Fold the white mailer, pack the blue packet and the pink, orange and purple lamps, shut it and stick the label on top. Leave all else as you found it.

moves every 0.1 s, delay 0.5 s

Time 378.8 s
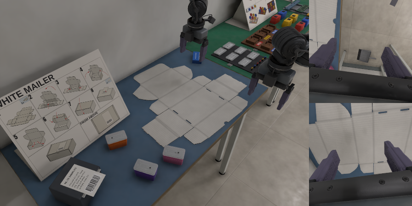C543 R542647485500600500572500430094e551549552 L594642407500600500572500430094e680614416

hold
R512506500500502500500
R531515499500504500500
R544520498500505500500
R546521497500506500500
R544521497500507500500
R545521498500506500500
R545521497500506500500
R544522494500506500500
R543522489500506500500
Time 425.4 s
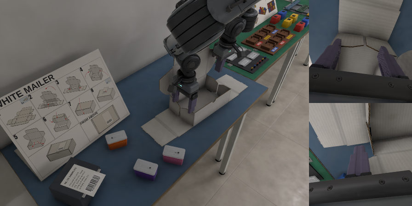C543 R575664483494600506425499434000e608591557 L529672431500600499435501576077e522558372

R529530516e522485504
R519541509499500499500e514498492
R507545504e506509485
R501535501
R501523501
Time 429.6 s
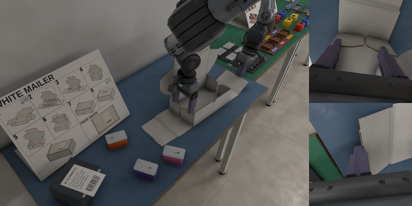C543 R603685496478596482427472438000e635573569 L529672431500600498435501576076e522557372

R483486486500500500529
R483491486500500500519
R483496486
R483500486
R481503485
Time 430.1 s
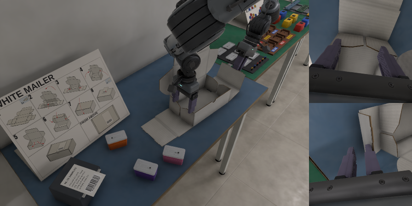C543 R594669488464588470433453443029e636568573 L529672431500600499435501576077e522557372

R481506484
R480510483
R480513483500500500494
R481515484
R482515486
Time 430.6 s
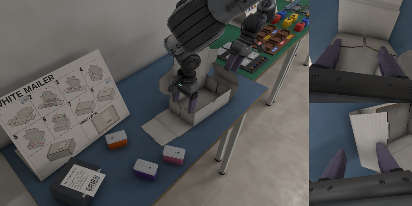C543 R585664480464588469433453443062e634574569 L529672431500600499435501576076e522558372

R487508489501500498500
R492502494503501496500
R496503497506501493500e491510487
R498508499509500490500
R499510500510500488500
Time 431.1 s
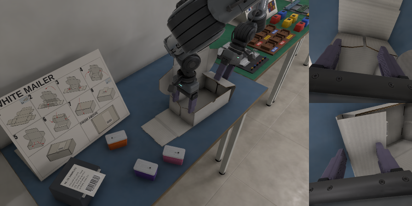C543 R573670470464588469433453443062e630583559 L529672431500600499435501576076e522558372

R500511500511500488500
R500513500511500488500
R500513500510500488500
R500513500509500489500
R501513500508500492484
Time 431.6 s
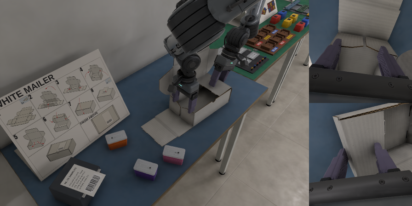C543 R568674467473594477428465440056e626589551 L529672431500600499435501576076e522558372

R502509502510500500500
R502505505512500508490
R501505508513500512490e444504504
R498506506514500512490e443503489
R500508509515501512484
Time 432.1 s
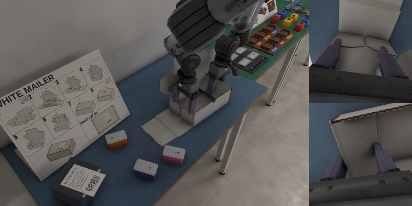C543 R568680466495600496424494436057e620596538 L529672431500600499435501576076e522558372

R499508511514500512470
R500505508509500507500
R502502507504500502490
R499501503501500501490
R499500503500501500490
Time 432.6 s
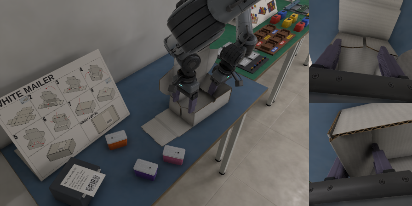C543 R569683469484597519424500435047e595598537 L530672431501600499435501576076e522558372

R500500503500501499490
R500500502501500499490
R499500501501500500492
R499500501500500500492
R499500500500500499493
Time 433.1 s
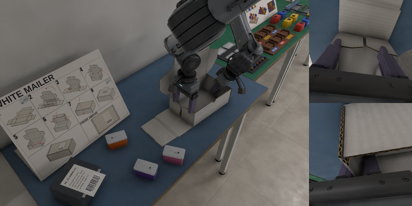C543 R570685472472591532424499435019e582598529 L530672431500600499435501576076e522558372

hold
R499500500
hold
hold
hold
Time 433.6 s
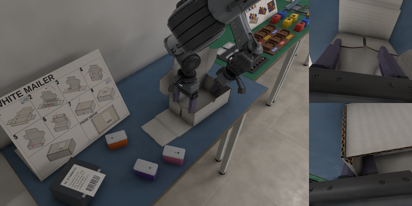C543 R570685473472590532424499435013e582598530 L530672431501600499435501576076e522558372

hold
hold
hold
hold
R499502500500501500507
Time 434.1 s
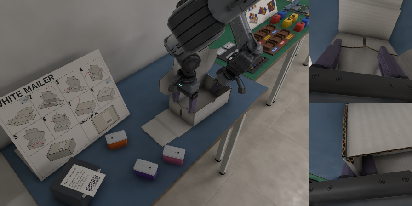C543 R570685473472591532424500435013e582598530 L530672431501600499435501576076e522558372

R499504500
R499507500
R499510500 L501504501502499501497
R499511500500501500507 L501495501502492501500
R499511500 L499485501501485501500
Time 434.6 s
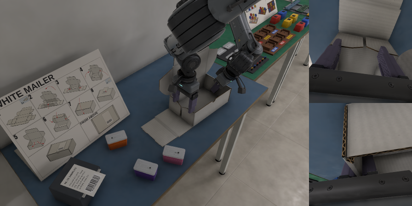C543 R570685473472591532424500435012e582598530 L530672431501600499435501576076e522558372

R499512501 L495481497501482500500e499492489
R498513501 L491483493501482500500
R498512501 L489490490500482500497
L487496488500482500500
R498511502 L485499487500482500497
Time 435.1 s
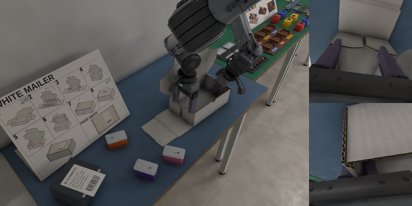C543 R570687473473591531424500435014e584598530 L530671432500600500431501573076e522557371

L484500485499482500500
L483500486499483500497
L484501486500483500500
L484501486500482500497
L483500485500482500500
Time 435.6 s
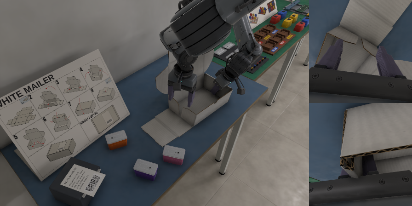C543 R571688472474592530424500436013e586599531 L525664429500600501411500545070e523555365

L483500486500483500497
L484501486500483500500
L484501486500483501497e501497495
L483500486500482501500
L483500486500482500497
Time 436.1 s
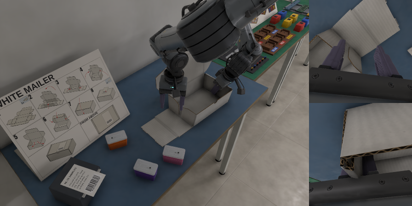C543 R571688472475592530423500436013e587599531 L516664421500600500401500511061e526555359

L484501486500483500500
L485502487500483500497
L486502488500482500500
L487504489500482500497
L488507489500484500500
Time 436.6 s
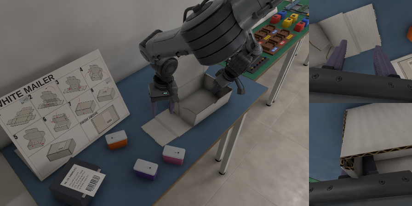C543 R571688472475592530423500436013e587599531 L507665414500600500403500477055e527554356

L488518490500488500497
L489527490500493500500
L494519494499498500497
L498506497
L499500499500500501497
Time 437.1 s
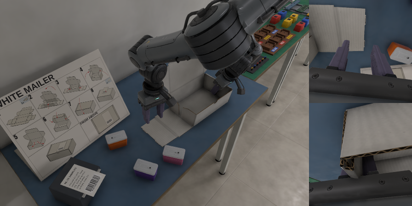C543 R571688472475592530423500436013e587599531 L499666408500600500416500445046e529555354

hold
L500500499500500500497
L499500499
L499500499500500500497
hold
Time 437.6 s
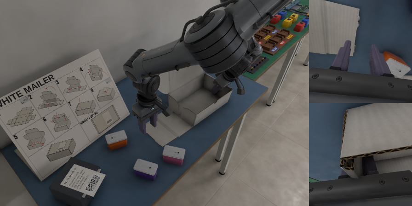C543 R571688472475592530423500436013e587599531 L494675404500600500423500436040e530559358

L500499499500500500497
hold
L500500498500500500497
R498511502
R498512502 L500500499500500500497
